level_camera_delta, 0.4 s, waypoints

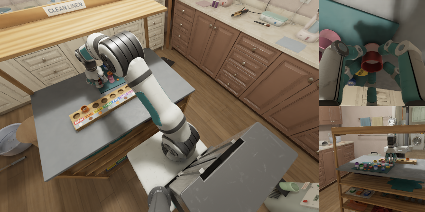R -427 626 585, -18 97 16, -98 -19 1, 44, tips 0 -29 147, 30 -9 146, 18 24 146, -18 24 147, -28 -9 147. Base. Camera 676, 0 85 52, 100 0 0

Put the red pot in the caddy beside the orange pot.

R500502500500499500478t500504500i494502500m495494500r502498500l508503500 B500500500
